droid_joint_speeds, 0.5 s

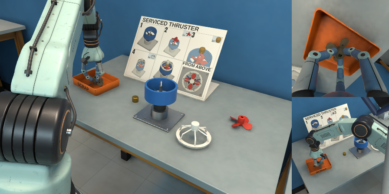R joints -56 49 66 -11 59 -41, 334 529 38, 1 1 -100, -20 98 0, 18, tips 0 -17 146, 14 8 146, -15 8 146. Torso joints 188. Base. Camera -88 -391 521, 53 68 -51, 80 -60 2

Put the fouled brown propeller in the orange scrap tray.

[0.00, 0.01, 0.00, 0.00, -0.01, 0.00, 0.86, 0.000, -0.033, 0.015, 0.041, 0.025, 0.024, -0.043, 0.022, 0.023, 0.000, 0.000, 0.000, 0.000]
